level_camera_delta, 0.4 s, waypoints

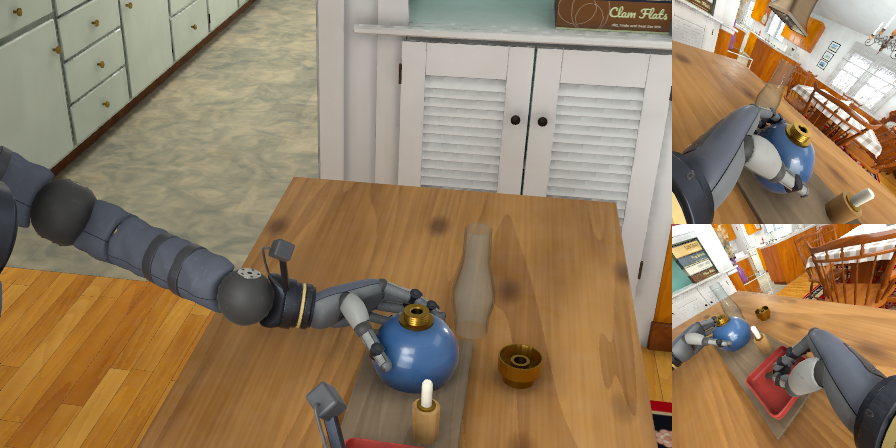R 51 662 715, -20 60 78, 97 0 25, 5, tips 16 34 125, 23 49 125, 5 57 126, -10 43 56, -22 42 51. L 96 661 950, 76 34 -56, -63 13 -77, 96, tips 16 16 122, 22 -95 126, 5 -102 125, -12 -101 121, -26 -93 108. Base. Camera 719, 0 46 89, 100 0 0

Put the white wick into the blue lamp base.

R502455504473500492531t500488500i501522500m501514500r500498505l500498505 L500501500501500500489t496464506i498526500m502515500r501504501l502502501 B500500500
